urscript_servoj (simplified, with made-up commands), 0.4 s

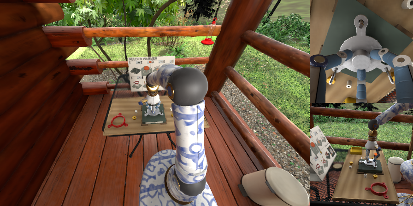R joints -9 20 -1 106 0 54 14, 490 62 809, 1 0 -100, 99 -10 1, 39, tips 0 -27 146, 24 14 147, -24 14 146. Torso joints 353. Camera 19 137 1378, 67 -12 -73, -18 -98 0
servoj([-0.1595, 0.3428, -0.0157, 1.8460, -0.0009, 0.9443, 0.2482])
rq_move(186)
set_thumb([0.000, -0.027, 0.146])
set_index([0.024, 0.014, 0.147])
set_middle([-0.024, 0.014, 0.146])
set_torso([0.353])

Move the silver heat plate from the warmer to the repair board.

servoj([-0.1597, 0.3397, -0.0156, 1.8445, -0.0008, 0.9476, 0.2482])
rq_move(228)
set_thumb([0.000, -0.013, 0.141])
set_index([0.005, 0.003, 0.139])
set_middle([-0.005, 0.003, 0.138])
